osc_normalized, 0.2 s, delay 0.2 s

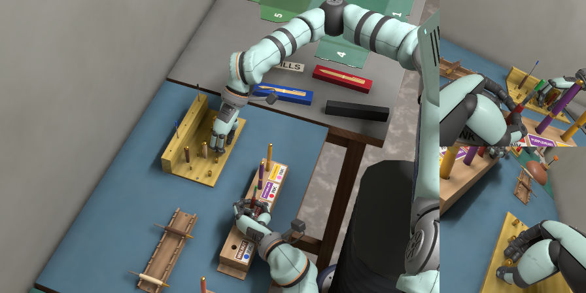R 525 -85 885, 0 -1 -100, 39 92 -1, 17, tips 13 25 104, 18 54 105, 4 54 106. L 424 75 916, 11 -97 -24, -99 -11 0, 0, tips 15 -30 90, 16 -47 91, 5 -38 54. Base. Camera 319 777 1999, 15 -60 -78, -97 -24 0

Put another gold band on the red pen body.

[0.000, 0.000, 0.000, 0.000, 0.000, 0.000, 0.91, 0.001, 0.015, 0.000, 0.000, -0.022, 0.001, 0.000, -0.019, 0.003, 0.000, 0.000, 0.000, 0.000, 0.000, 0.000, 1.00, 0.000, 0.000, 0.000, 0.000, 0.000, 0.000, 0.000, 0.000, 0.000, 0.000, 0.000, 0.000]
